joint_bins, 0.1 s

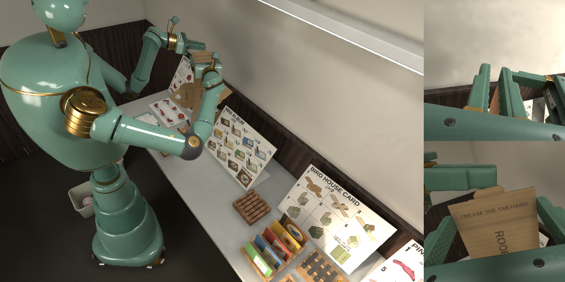R joints 63 28 -61 89 -61 31 112, 533 40 1423, 26 97 1, 97 -26 1, 97. L joints 35 -10 -18 122 23 -96 33, 540 67 1465, 95 -24 -20, -25 -97 -1, 12. Torso joints 606. Base. Camera 59 -878 1981, 36 59 -72, 89 -46 6

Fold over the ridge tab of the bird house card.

128 128 128 128 128 128 128 201 129 129 124 128 126 128 132 28 128 128 128 128
